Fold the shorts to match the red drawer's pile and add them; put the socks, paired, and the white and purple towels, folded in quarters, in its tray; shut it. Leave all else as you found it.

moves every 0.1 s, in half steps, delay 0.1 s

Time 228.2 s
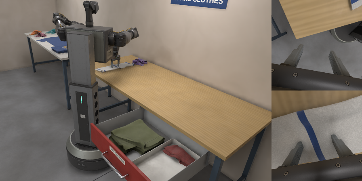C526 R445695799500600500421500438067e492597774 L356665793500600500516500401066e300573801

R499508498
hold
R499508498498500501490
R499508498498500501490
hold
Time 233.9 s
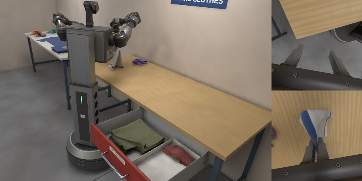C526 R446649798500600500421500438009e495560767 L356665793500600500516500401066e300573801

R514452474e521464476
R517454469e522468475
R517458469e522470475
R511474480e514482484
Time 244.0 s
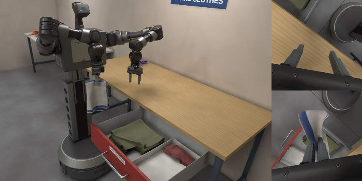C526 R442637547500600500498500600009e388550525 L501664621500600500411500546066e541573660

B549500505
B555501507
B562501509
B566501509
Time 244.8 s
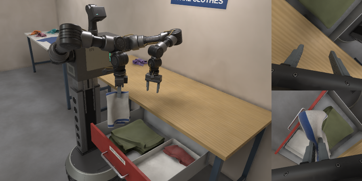C526 R479637511500600501493499600009e422550490 L534665588500600500409500542066e569573632

B568501509
B563500509
B559500508
B554500509
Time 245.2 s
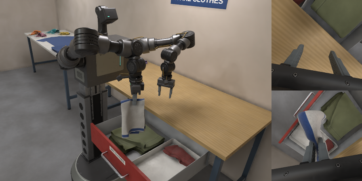C526 R500637492500600501491499600009e444550468 L554665570500600500408500540066e587573615

B546500508
B539500506
B529500505
R494498503499498499500 L497498503 B520500503
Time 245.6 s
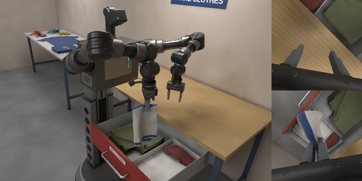C526 R515637479499600501489499599009e461550454 L567665558500600500407500538066e601573603

B510500502
hold
R496496504
hold
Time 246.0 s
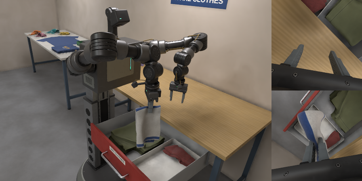C526 R518637477500600500488500599009e465550449 L569665556500600500407500537066e604573599

hold
hold
hold
hold
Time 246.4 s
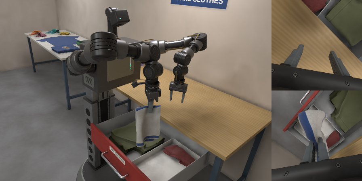C526 R518637477500600500488500599009e465550450 L569665556500600500407500537066e604573600

hold
hold
hold
hold
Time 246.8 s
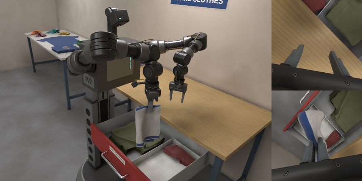C526 R518637477500600500488500599009e465550450 L569665556500600500407500537066e604573600

hold
hold
hold
hold
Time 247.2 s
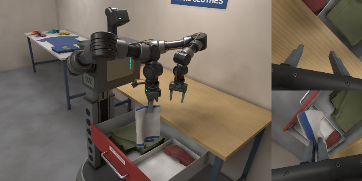C526 R518637477500600500488500599009e465550450 L569665556500600500407500537066e604573600

hold
hold
hold
hold
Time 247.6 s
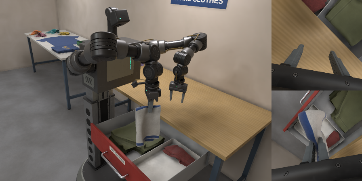C526 R518637477500600500488500599009e465550450 L569665556500600500407500537066e604573600

hold
hold
hold
hold
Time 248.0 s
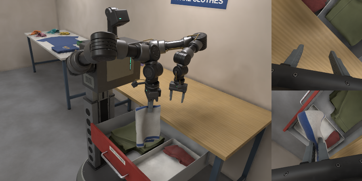C526 R518637477500600500488500599009e465550450 L569665556500600500407500537066e604573600

hold
hold
hold
hold
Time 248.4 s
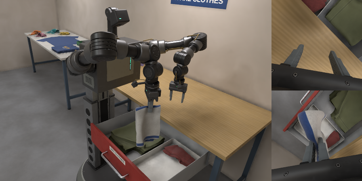C526 R518637477500600500488500599009e465550450 L569665556500600500407500537066e604573600

hold
hold
hold
hold
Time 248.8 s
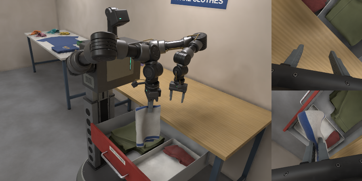C526 R518637477500600500488500599009e465550450 L569665556500600500407500537066e604573600

hold
hold
R504500496500484500500
R508500491500470500500
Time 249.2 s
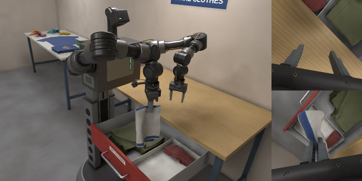C526 R518637477500600500487500599009e465550450 L569665556500600500407500537066e604573600

R510500490500464500500
R510500490499464499500
R510500490499462499500
R510500490500462500500
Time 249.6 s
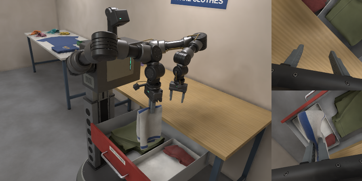C526 R520637475500600500463500593009e466550450 L569665556500600500407500537066e604573600

R511502489500462500500
R511502489500464500500
R510502490500464500500e506492508
R510502490499462499500
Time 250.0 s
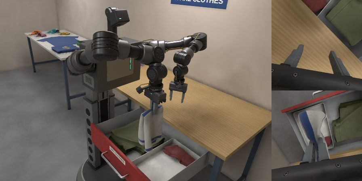C526 R522638473500600500440500580009e467550451 L569665556500600500407500537066e604573600

R510502490499462499500
R510502490500464500500
R511502489500464500500
R510504487499464499500
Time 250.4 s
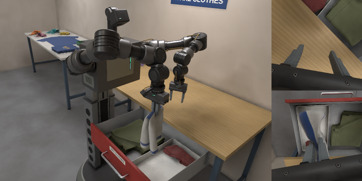C526 R524638471500600500421500561009e468549452 L569665556500600500407500537066e604573600

R508504489499464499500
R508502489500462500500
R510502487500462500500
R511504489500460500500
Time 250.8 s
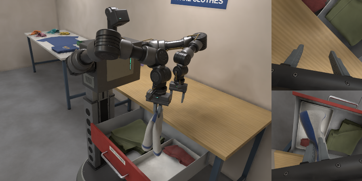C526 R526639468500600500408500539009e469549453 L569665556500600500407500537066e604573600

R511504489500460500500e507494513
R510506487499460499500e506492511
R510504487499460499500
R508504489500458500500
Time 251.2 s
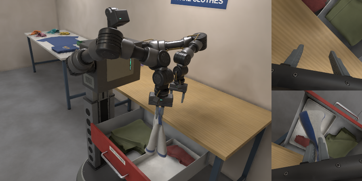C526 R529641465500600500401500511009e470548455 L569665556500600500407500537066e604573600

R510506487500460500500
R510508487500460500500
R510508487500460500500
R511506489499460499500
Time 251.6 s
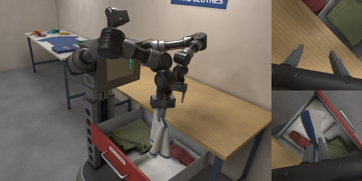C526 R531642463500600500402500482009e472548456 L569665556500600500407500537066e604573600

R510508487499460499500
R510508487500460500500
R510508487500460500500
R510508487500458500500e507512498
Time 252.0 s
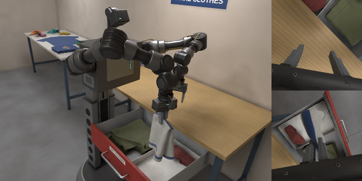C526 R533644460500600500411500455009e474548457 L569665556500600500407500537066e604573600

R510510487500458500500
R508510489500460500500
R508510489500460500500e507512498
R508510491500460500500e506516494
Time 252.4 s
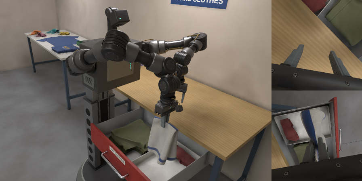C526 R535646457500600500427500431009e476550458 L569665556500600500407500537066e604573600

R508510489500460500500
R507510487500460500500
R507510487499462499500e503514494
R505510489500462497500e503516491
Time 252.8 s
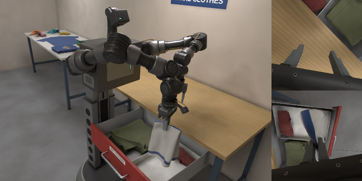C526 R537648455500600500449500414009e477553458 L569665556500600500407500537066e604573600

R504510484500462500500e504518493
R503510483500462500500e506516494
R503512486500460500500e504514496
R503512483500460500500e504514496
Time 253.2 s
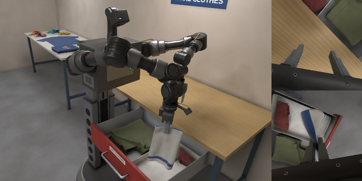C526 R537650452500600500474500403009e478557456 L569665556500600500407500537066e604573600

R503514486500460500500e504520493
R503514486500462500500e503520491
R500514486500462500500e501516493
R500516486500462500500e503516494
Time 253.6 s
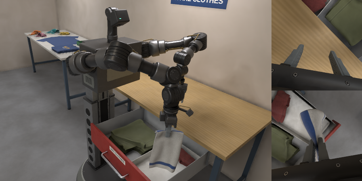C526 R538654448500600500505500400009e479561454 L569665556500600500407500537066e604573600

R500518489500462500500e503518494
R501518490500462500500e503518494
R501518493500460500500e504516496
R503520494499462499500e504516496
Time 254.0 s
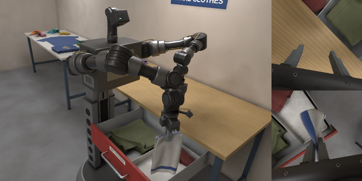C526 R538657446500600500529500404009e479564454 L569665556500600500407500537066e604573600

R503524494497470497500e503518494
R501528496497480497500e501520493
R503532497497486497500e501522493
R503534497494486497500
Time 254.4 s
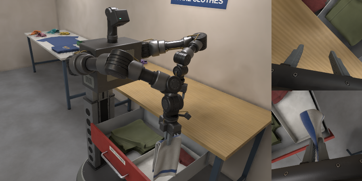C526 R539663445501600498546498411009e480568452 L569665556500600500407500537066e604573600

R503540497494486497500
R503542497496486496500
R503546497496486496500e501536490
R500548497494486497500e500542489
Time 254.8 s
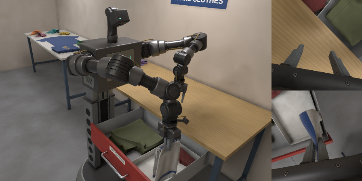C526 R539671444504600495554494416009e481573451 L569665556500600500407500537066e604573600

R500550497494486497500
R501548499496486496500
R500530500
R500510500499496499500
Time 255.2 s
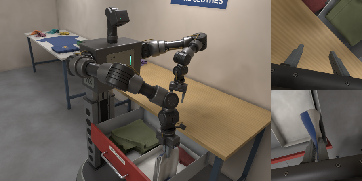C526 R540681444506600493561491422009e481581450 L569665556500600500407500537066e604573600

R500500500
hold
hold
hold
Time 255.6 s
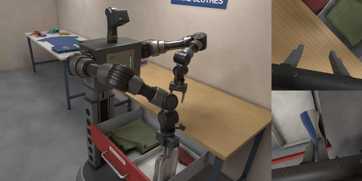C526 R540682444506600493562490422009e481582450 L569665556500600500407500537066e604573600

hold
hold
hold
hold
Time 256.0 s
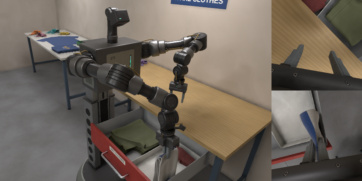C526 R540682444506600493562490422009e481582450 L569665556500600500407500537066e604573600

hold
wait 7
R506508494
R510518487499498499500e510526504
R511524486496500499500e507532501
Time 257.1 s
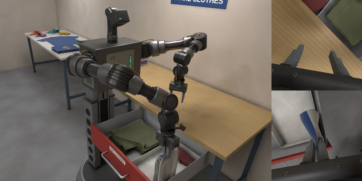C526 R540682444506600493562490422009e482582450 L569665556500600500407500537066e604573600

R508524489e504530501
R506524491
R503522497497498497500
R500524500
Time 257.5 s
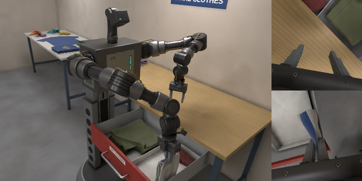C526 R542688441507599491561489422009e483588450 L569665556500600500407500537066e604573600

R496526504497498497500
R493526507496500496500
R492524511496500496500
R490520513496500496500
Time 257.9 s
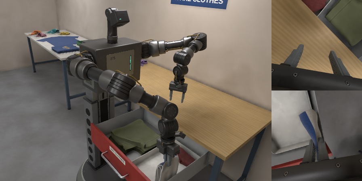C526 R541693442509599489561486422009e482592450 L569665556500600500407500537066e604573600

R489516514496498496500
R488514516496498496500
R485516519494500497500
R483514520494500497500
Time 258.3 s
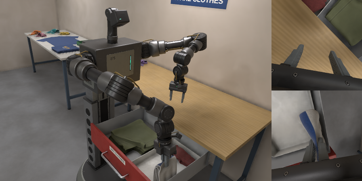C526 R539697445511598487561482423009e481593448 L569665556500600500407500537066e604573600

R481512523496500496500
R479508524496500496500
R476508527496500496500
R478506529496500496500
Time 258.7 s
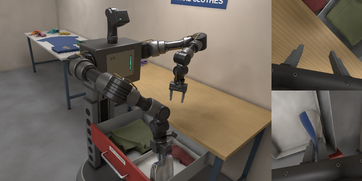C526 R535699449513598483561479423009e479594447 L569665556500600500407500537066e604573600

R478504529494500497500
R485500519
hold
hold
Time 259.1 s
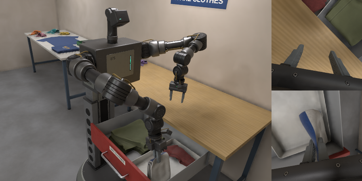C526 R531700455515597481560475424009e478595446 L569665556500600500407500537066e604573600

hold
hold
hold
R500500500499500499500
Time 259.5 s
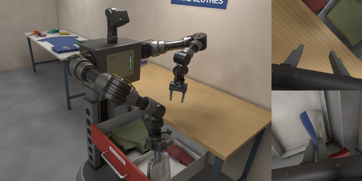C526 R531700455515597481560476424009e478594446 L569665556500600500407500537066e604573600

hold
hold
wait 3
R497510503497500497500
R494522503496500496500
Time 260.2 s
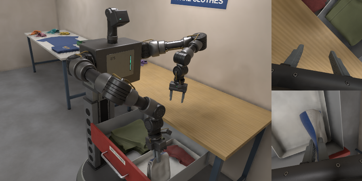C526 R531700455515597480560475424009e478595446 L569665556500600500407500537066e604573600

R492528503494498494500
R492528503494498494500
R490526504494500494500e493530496
R492526509494500494500e490538496
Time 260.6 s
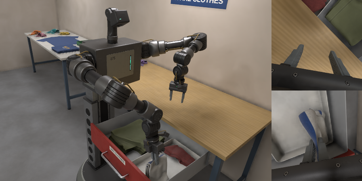C526 R529707456519596477559470425009e477600445 L569665556500600500407500537066e604573600

R490528510493500496500e493538499
R492526509493500496500
R492528511494500494500
R492526514493500493500
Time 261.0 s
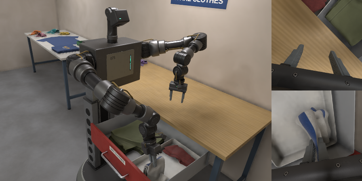C526 R528712457521594474559466426009e477606446 L569665556500600500407500537066e604573600

R488526516493500493500
R488526516493500496500
R487526513493500496500e496534504
R488524516494500494500e487542502
